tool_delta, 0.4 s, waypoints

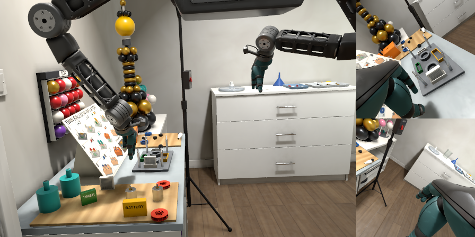R 327 151 1186, 0 100 0, 7 0 100, 96, tips 15 -12 123, 21 106 124, 4 106 125, -13 107 122. L -205 373 1061, -3 100 3, -1 3 -100, 14, tips 15 -26 125, 15 -68 125, 6 -43 73, -10 -40 65. Base. Camera 476, -1 22 98, 100 6 0

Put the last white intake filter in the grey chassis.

R500500500 L411609518497502495501t500500500i499501500m500499501r500500501 B500500500
